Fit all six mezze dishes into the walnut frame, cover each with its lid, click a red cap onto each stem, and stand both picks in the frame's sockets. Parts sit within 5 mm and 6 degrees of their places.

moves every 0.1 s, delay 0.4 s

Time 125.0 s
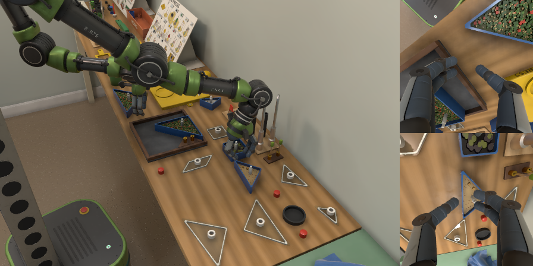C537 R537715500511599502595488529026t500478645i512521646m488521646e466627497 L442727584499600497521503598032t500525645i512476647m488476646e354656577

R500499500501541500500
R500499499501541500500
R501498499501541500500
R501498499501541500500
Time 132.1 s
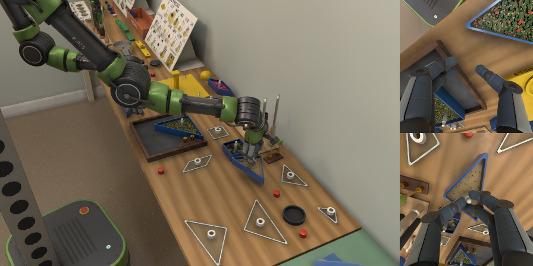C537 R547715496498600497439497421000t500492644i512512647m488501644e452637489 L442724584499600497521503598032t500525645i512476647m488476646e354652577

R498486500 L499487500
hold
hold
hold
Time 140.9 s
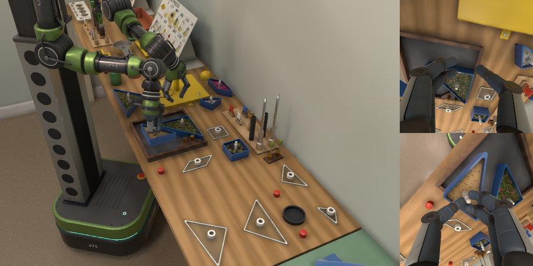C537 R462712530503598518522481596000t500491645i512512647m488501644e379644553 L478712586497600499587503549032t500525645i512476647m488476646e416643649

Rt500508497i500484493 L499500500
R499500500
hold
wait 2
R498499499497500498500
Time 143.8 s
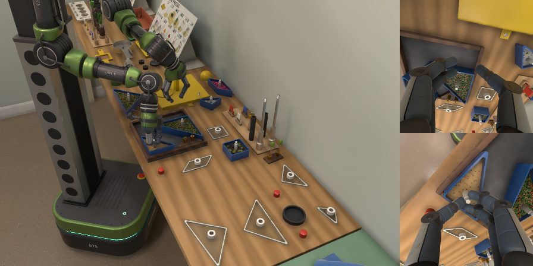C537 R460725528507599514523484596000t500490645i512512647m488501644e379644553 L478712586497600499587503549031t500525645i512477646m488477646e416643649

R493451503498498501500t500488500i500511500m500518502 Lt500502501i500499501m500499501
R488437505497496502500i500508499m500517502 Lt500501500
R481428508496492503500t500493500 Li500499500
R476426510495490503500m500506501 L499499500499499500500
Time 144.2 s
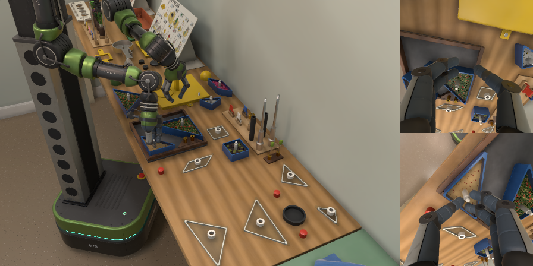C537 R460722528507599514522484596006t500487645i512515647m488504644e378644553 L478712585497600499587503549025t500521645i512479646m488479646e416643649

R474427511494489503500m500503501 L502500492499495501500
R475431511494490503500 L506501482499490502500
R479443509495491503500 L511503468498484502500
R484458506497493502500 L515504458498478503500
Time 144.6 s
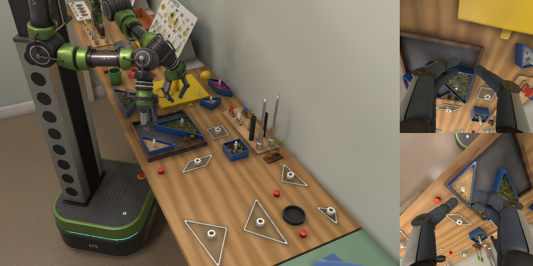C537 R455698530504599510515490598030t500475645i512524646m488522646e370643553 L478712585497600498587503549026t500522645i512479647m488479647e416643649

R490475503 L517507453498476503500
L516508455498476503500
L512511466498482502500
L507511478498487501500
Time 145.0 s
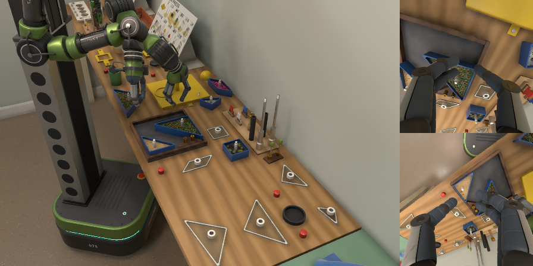C537 R448677533501600504505496600032t500475645i512524646m488523647e365641552 L481713576495600496578506563026t500522645i512479647m488479647e423641638

L503508490
hold
hold
hold
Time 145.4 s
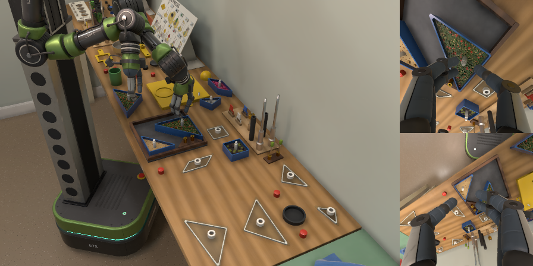C537 R447675533500600504503496600032t500475645i512524646m488523647e364641552 L486717563494600492561510579026t500522645i512479647m488479647e434633622

hold
hold
hold
L500507501t500496500i500505500m500506500
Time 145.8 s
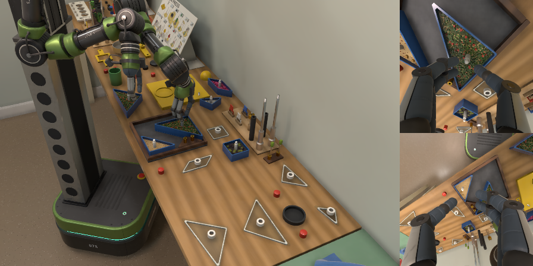C537 R447674533500600504503496600032t500475645i512524646m488523647e364641552 L486718562494599492559510580026t500522645i512479647m488479647e435632621

R499499502 L500514501
L501518501i500505500
L500516500t500496501i500505500m500506500
L500510501t500496501i500505500m500506500
Lt500496500i500505500m500506500
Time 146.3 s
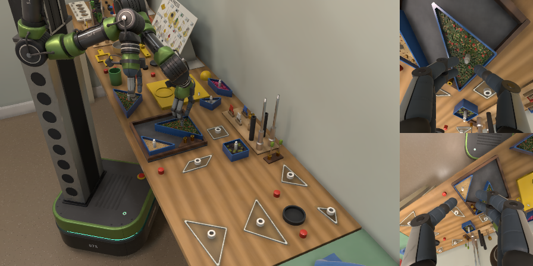C537 R447675533500600504503496600032t500475645i512524646m488523647e364641552 L486720562494599492559510580023t500521645i512481647m488481647e435631620

L499500501t500494500i500501500m500506500
Lt500494500m500506500
Lt500495500m500506500
Lt500494500
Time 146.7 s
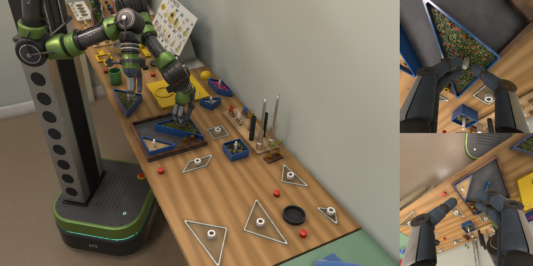C537 R447675533500600504503496600032t500475645i512524646m488523647e364641552 L487725562494599492559510580012t500516646i512486647m488488647e437630617

Lt500497499i500504499m500502499
Lt500493496i500508497m500504497
L499499500t500490494i500511496m500507496
L499497500t500492496i500509497m500505498
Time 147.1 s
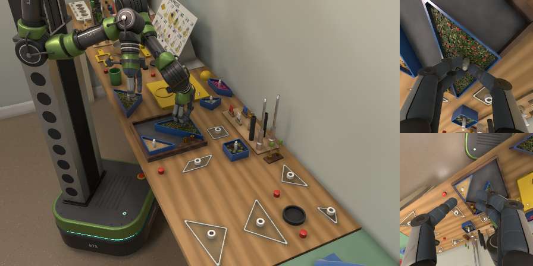C537 R447674533500600504503496600032t500475645i512524646m488523647e364641552 L486725562494599492559510580004t500511646i512486647m488494647e437630617

L500494500t500497499i500506498m500501500
L500491501t500497499m500499500
L500482501t500496498i500507497m500500499
L499471502500499500500t500496498
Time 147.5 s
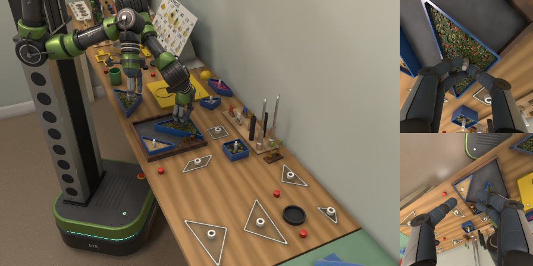C537 R447674533500600504503496600032t500475645i512524646m488523647e364641552 L487725562494599492559510580000t500508645i512487647m488498645e437630617

L499458502500495500500m500501500
L499451502500490500500
L499459502500482500500t500495498i500508497m500502500
L499473501500474500500t500493497i500509497m500503499
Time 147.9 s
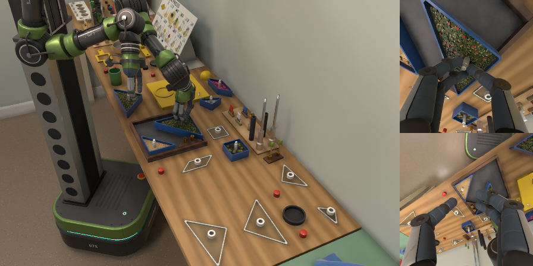C537 R447675533500600504503496600032t500475645i512524646m488523647e364641552 L487720562494599492559510580000t500509645i512486647m488498644e435631620

L499487500499469500500t500492496i500510496m500504498
L501494499498468500500t500491496i500511496m500504498
L502498497497468499500t500490496i500512495m500505498
L503500496496468499500t500490496i500513495m500505498
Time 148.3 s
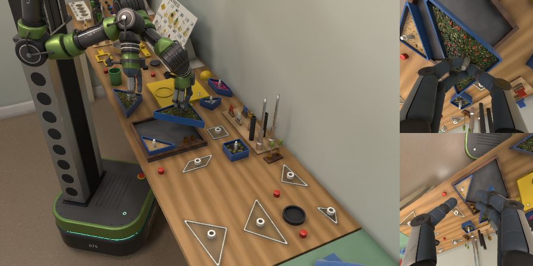C537 R447674533500600504503496600032t500475645i512524646m488523647e364641552 L487707562496599491547510588000t500509645i512487647m488498645e434633623

L504500494495468499500
L505500494494468499500
L504500495495468499500
L503500497496468500500
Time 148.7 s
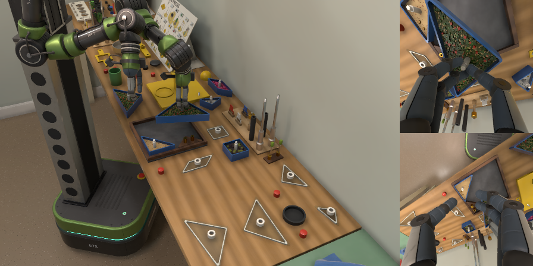C537 R447675533500600504503496600032t500475645i512524646m488523647e364641552 L487705561501599487506513599000t500508644i512487647m488500645e437631620

L501499499496468501500
L500499500496467502500
L499498501497467502500
L499499502498467502500
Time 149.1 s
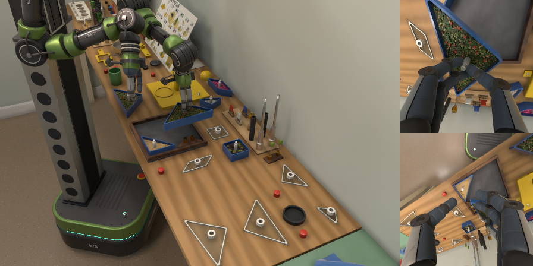C537 R447674533500600504503496600032t500475645i512524646m488523647e364641552 L489706559508598483473519595000t500508645i512487647m488500644e438630620

L498498503498468503500
L497498504499468503500
L496498505499468504500
L495498507500468504500
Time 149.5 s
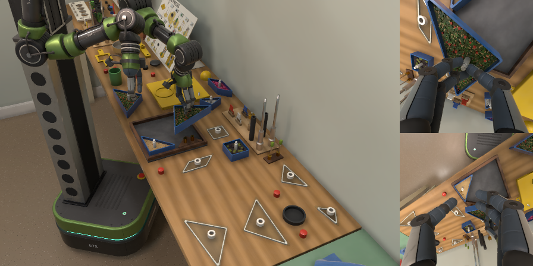C537 R447674533500600504503496600032t500475645i512524646m488523647e364641552 L490706558514598484435521573000t500508645i512487647m488500644e440630621

L493498509501468505500
L492497510502468505500
L491498511503468505500
L491499511503468505500
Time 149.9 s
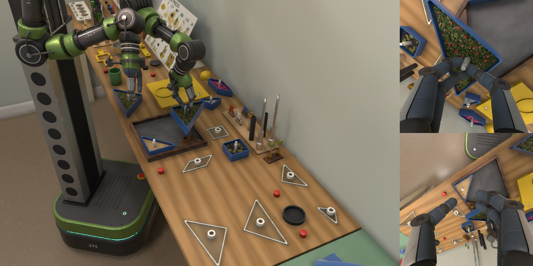C537 R447675533500600504503496600032t500475645i512524646m488523647e364641552 L489705560515598489412518543000t500508645i512487647m488500644e440631623

L492504509503469504500
L494509506501471503500
L496516504501477501500t500491496i500514494
L498520503500484500500
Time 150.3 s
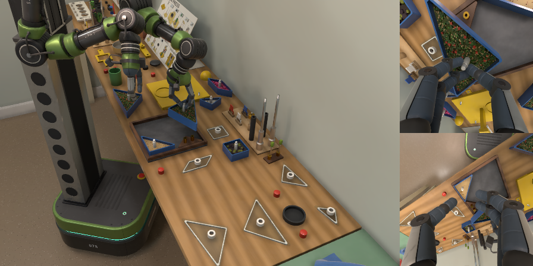C537 R447674533500600504503496600032t500475645i512524646m488523647e364641552 L486705563512599498401512507000t500508645i512487647m488500644e439633626

L499515502500491500500
L499508501
hold
hold
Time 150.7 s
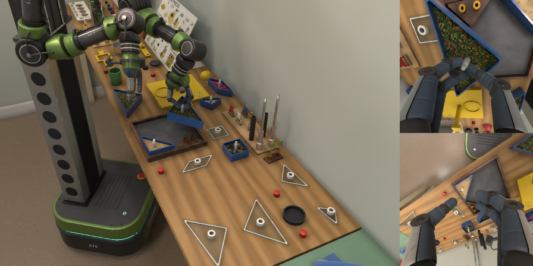C537 R447674533500600504503496600032t500475645i512524646m488523647e364641552 L484709565509600502403510480000t500508645i512487647m488500644e438634628

hold
L498499500501503496500
L496499499503505493500
L494500498505506491500
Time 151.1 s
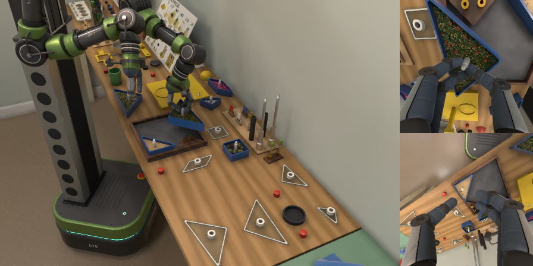C537 R447674533500600504503496600032t500475645i512524646m488523647e364641552 L484713565509600503404509474000t500508645i512487647m488500644e438634628

L494500498505506491500
L495502499
L497502500
L499504501
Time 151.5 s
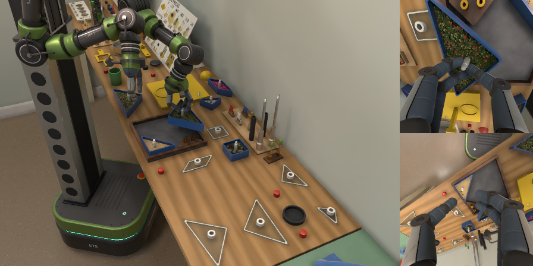C537 R447674533500600504503496600032t500475645i512524646m488523647e364641552 L484713564514599504404515478000t500508645i512487647m488500644e437634628

L499506501
L499509501
L499510501
L498511501
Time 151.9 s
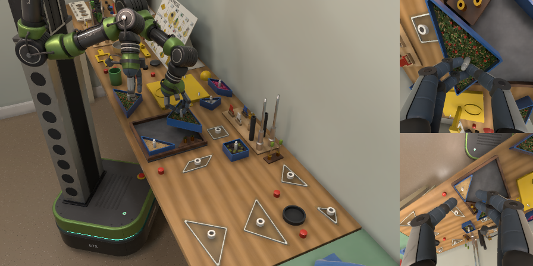C537 R447674533500600504503496600032t500475645i512524646m488523647e364641552 L483714564520598507404521483000t500508645i512487647m488500644e435635628

L498511502
L498511502
L499511501
L501511500
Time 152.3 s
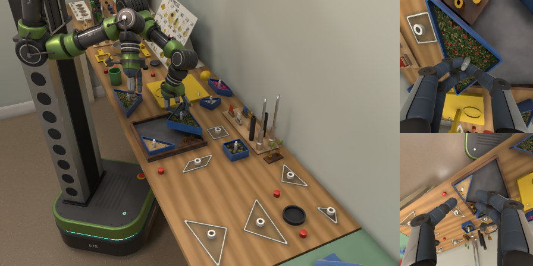C537 R447674533500600504503496600032t500475645i512524646m488523647e364641552 L483717564520598508404521483000t500508645i512487647m488500644e436634627

L502511499
L502509499
L501506499
hold
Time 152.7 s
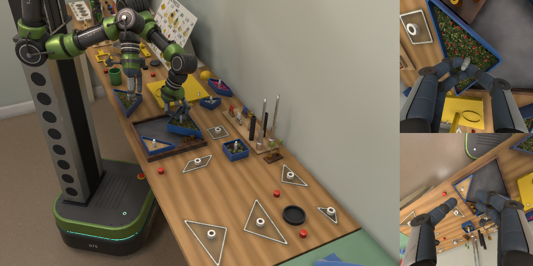C537 R447674533500600504503496600032t500475645i512524646m488523647e364641552 L483721564520598507404521483000t500508645i512487647m488500644e436634626

Lt500492497i500515494
L499499501
hold
hold
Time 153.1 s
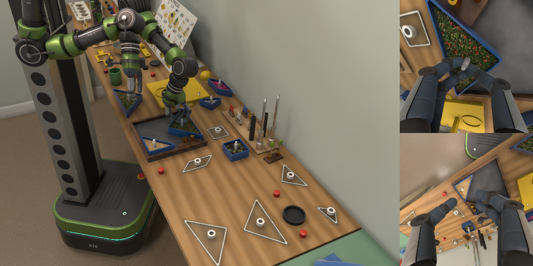C537 R447675533500600504503496600032t500475645i512524646m488523647e364641552 L483725563520598508404521483000t500508645i512487647m488500644e439632623

R489504506500505500500t500501500m500499500 L499500501t500495498i500508497m500502499
R478511514500510499500t500505499i500497500m500495499 Lt500499500i500500501m500499500
R469521527501518494500t500501500i500500501m500499500 L499500501500501500500t500502500i500498500m500498500
R467528539503523489500t500506499i500496500m500495499 L499498501t500503500i500497500m500497500
R473532551508526485500t500500501i500498500m500500501 L500486502t500504500i500497499m500496500
R480532559513528484500t500503499i500497499m500497499 L503474504500501500500t500509500i500493499m500487501
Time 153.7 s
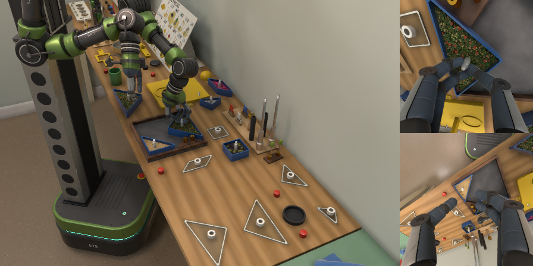C537 R446675534500600504504496600032t500475645i512524646m488523647e363641552 L484725563520598507404521483000t500508645i512487647m488500644e439632623

R484530565517530487500t500499500i500499500m500501500 L513468512501505500500t500511500i500491499m500484501
R484527567520532491500t500499500m500501500 L526471523501511501500i500495500m500485502
R482524566520534497500 L540481537502518502500i500499500
R480521564519536503500 L549491548502523502500
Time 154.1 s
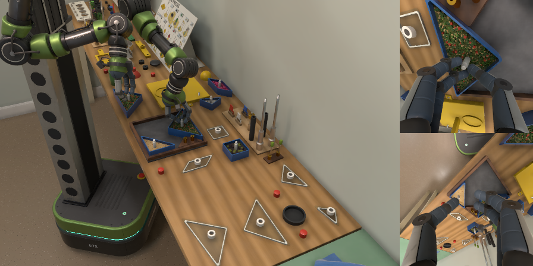C537 R436683545512599505527491596024t500479645i512521646m488520646e350636545 L483724563520598507404521484003t500511645i512484647m488497645e438632624

R478520561517537508500 L552498556503526502500
R477519558514537511500 L550500561503528502500i500501500m500499500
R476520555508536514500 L546500565504529502500m500499500
R477521552503536517500 L541500568504529502500
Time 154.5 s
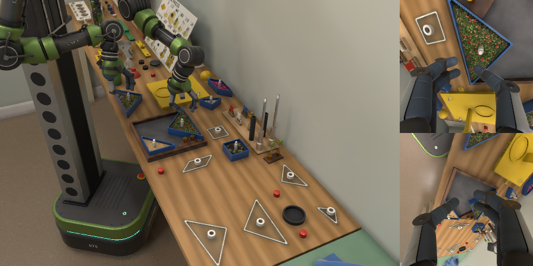C537 R431694570530594518561467572025t500478645i512521646m488520646e351634529 L493714572520598505402520498025t500522645i512478647m488481646e441633629

R481524549497534519500 L537500570504529501500
R488526547493533518500 L533500572504529501500
R500529547492530514500 L528501575505529501500
R511531547494526509500 L523502576505528500500
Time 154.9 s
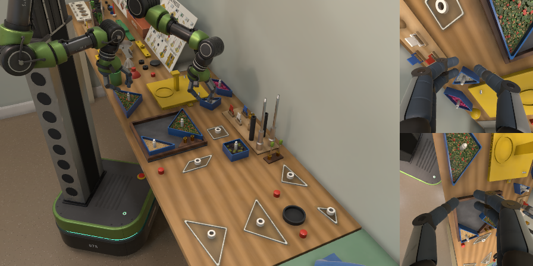C537 R423701589527595517589468534025t500478645i512521646m488521646e363638527 L510714592519598502406517531026t500522645i512479647m488479647e449632634

R514531537497519505500 L518503576505527500500
R510527524500512502500 L513506571504525499500
R505518511 L507512555504519499500
L503517535503513499500
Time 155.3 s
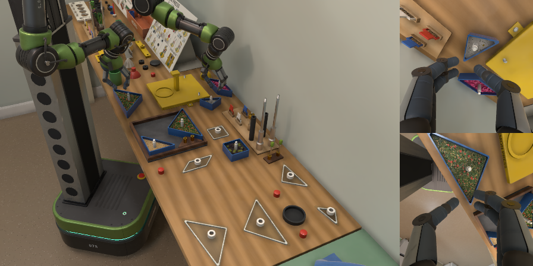C537 R419711604513599501599487498025t500478645i512521646m488521646e377643539 L522714617517599499422514561026t500522645i512479647m488479647e450633642

L501515517
R499500500
L500502501501501499500
hold
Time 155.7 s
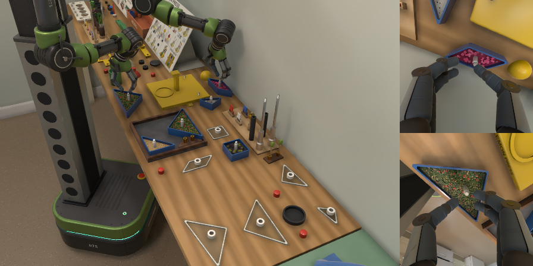C537 R423720612510599498598490484025t500478645i512521646m488521646e382644545 L526717639516599498441511580026t500522645i512479647m488479647e448635649

hold
hold
hold
L500499499
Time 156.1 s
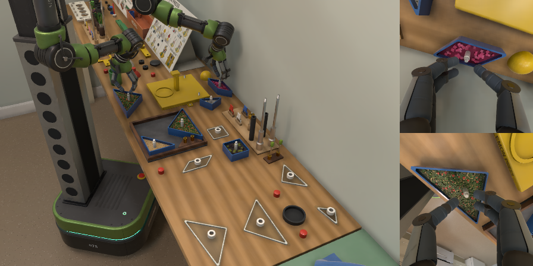C537 R423720612510599498598490484025t500478645i512521646m488521646e382644545 L527720642517599499445510583026t500522645i512479647m488479647e448635649

L500499498
hold
hold
hold
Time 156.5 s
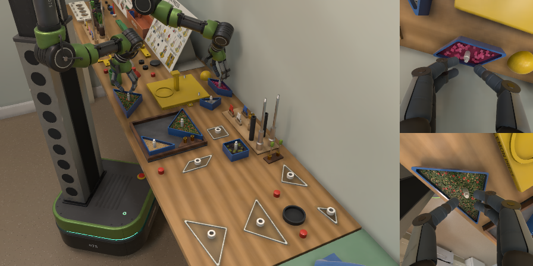C537 R423720612510599498598490484025t500478645i512521646m488521646e382644545 L527720642517599499445510583026t500522645i512479647m488479647e448635649

R499508498t500503500i500496500m500496500
R499515496t500504500m500495500
R499519496499500499500t500504500i500496500
R499517498t500504500i500495500m500495500 L499499500
R499511499t500504500m500495500
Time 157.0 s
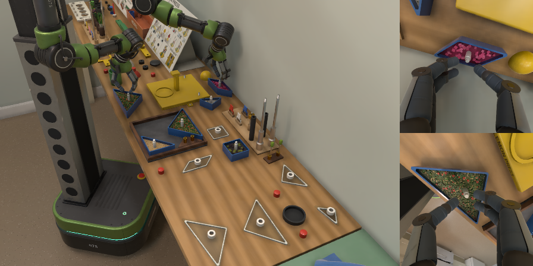C537 R423720612510599498598490484025t500478645i512521646m488521646e382644545 L527720642517599499445510583026t500522645i512479647m488479647e448635649

R499505500t500504500i500495500m500495500
Rt500504500i500495500m500495500
Rt500504500i500500501m500495500
Rt500504500i500501500m500495500
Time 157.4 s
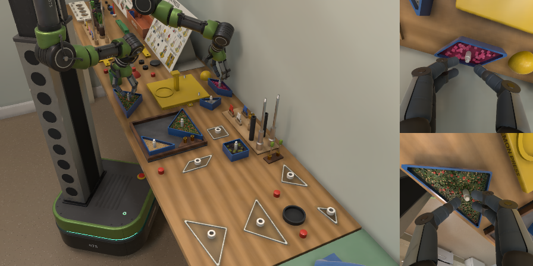C537 R423726611511599497598489485015t500483645i512515646m488515647e382644546 L527720642517599499445510583026t500522645i512479647m488479647e448635649

Rt500504500m500495500
Rt500501499i500497499m500499499
Rt500504498i500493498m500497498
R500499500t500504498
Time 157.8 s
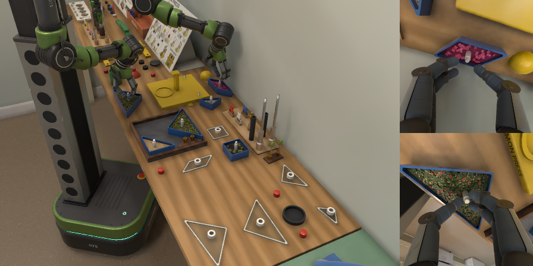C537 R423727611511599498598489485007t500487645i512512647m488510647e382644546 L527720642517599499445510583026t500522645i512479647m488479647e448635649

R500497500
R499495500t500505498
R499491500t500504498
R499483500
R499472500
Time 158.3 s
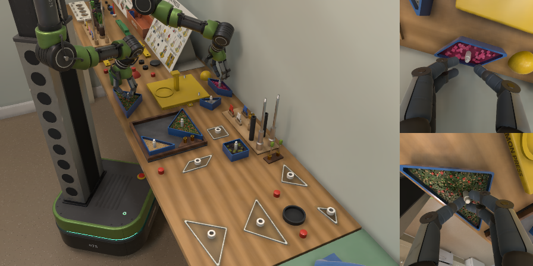C537 R423727611511599498598489485002t500489645i512512647m488505645e382644546 L527720642517599499445510583026t500522645i512479647m488479647e448635649

R500457499500502500500t500504499i500494498m500499500
R502448496500505500500t500506498i500493497m500498499
R508453490500512500500t500507497i500492497m500497499
R514466484500519500500t500508496i500491496m500497498
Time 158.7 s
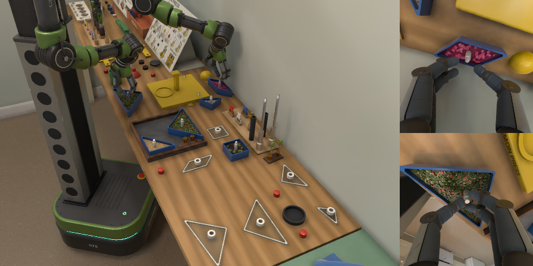C537 R423724611511599498598489485001t500490644i512512647m488505645e382644545 L527720642517599499445510583026t500522645i512479647m488479647e448635649

R519482479500526501500t500509496i500489496m500496499
R522491476500529501500t500509496m500496499
R523497475499531500500i500488495m500497499
R523499474499531500500i500487495
